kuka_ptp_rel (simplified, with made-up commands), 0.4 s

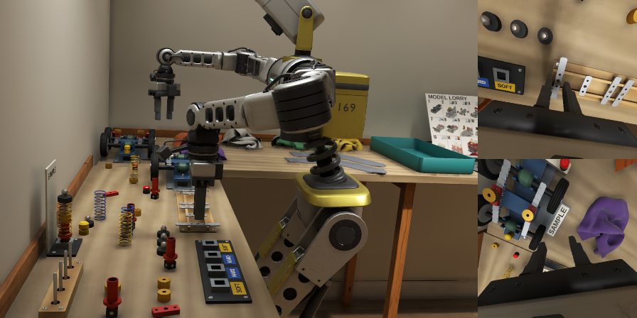R joints 112 74 -111 88 -84 90 -124, 430 -459 151, 0 0 -100, -68 -73 0, 44. L joints 83 78 -101 137 -104 79 -115, 288 275 42, 0 0 -100, 9 -100 0, 21. Torso joints 371. Base. Camera 291 1311 384, -8 -98 -21, -100 6 7

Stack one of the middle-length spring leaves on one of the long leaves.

L: PTP_REL {A1 1.29, A2 -1.35, A3 -5.79, A4 -1.44, A5 -2.51, A6 -3.66, A7 0.68}
